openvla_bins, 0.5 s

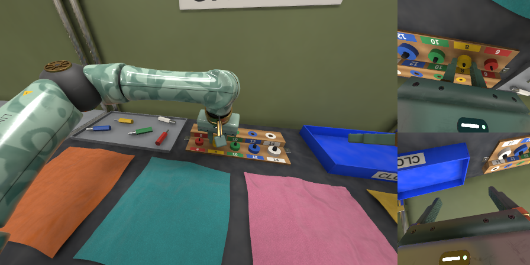R 409 16 298, -7 -1 100, -100 -5 -7, 110. L 64 27 455, 10 58 81, -96 -16 22, 31. Base. Head 20 36. Camera 317, 0 -81 -58

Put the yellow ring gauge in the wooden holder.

128 128 128 128 128 128 255 129 130 130 130 128 128 107 128 128 128 128 128
